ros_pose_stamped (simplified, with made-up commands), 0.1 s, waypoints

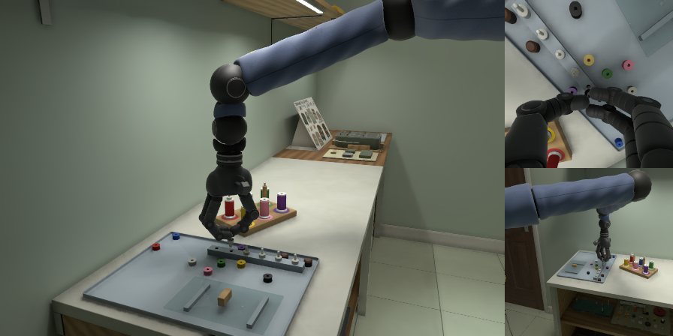R 770 -456 57, 2 2 -100, 68 74 3, 0, tips 0 -11 158, 15 10 160, -15 6 159. Base. Camera 408 299 450, 36 -90 -26, -93 -37 -1
pose: {position: {x: 0.7704, y: -0.4555, z: 0.0572}, orientation: {x: 0.363, y: 0.931, z: 0.013, w: 0.004}}
gripper: {position: 0.0000}
thumb: {thumb_x: 0.0000, thumb_y: -0.0109, thumb_z: 0.1582}
index: {index_x: 0.0152, index_y: 0.0098, index_z: 0.1597}
middle: {middle_x: -0.0152, middle_y: 0.0058, middle_z: 0.1590}
base: {forward: 0.0000, left: 0.0000, turn_left: 0.000}

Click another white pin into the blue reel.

pose: {position: {x: 0.7862, y: -0.5225, z: 0.1096}, orientation: {x: 0.367, y: 0.930, z: 0.008, w: 0.004}}
thumb: {thumb_x: 0.0000, thumb_y: -0.0102, thumb_z: 0.1571}
index: {index_x: 0.0152, index_y: 0.0078, index_z: 0.1588}
middle: {middle_x: -0.0152, middle_y: 0.0050, middle_z: 0.1590}
base: {forward: -0.0002, left: 0.0006, turn_left: 0.000}
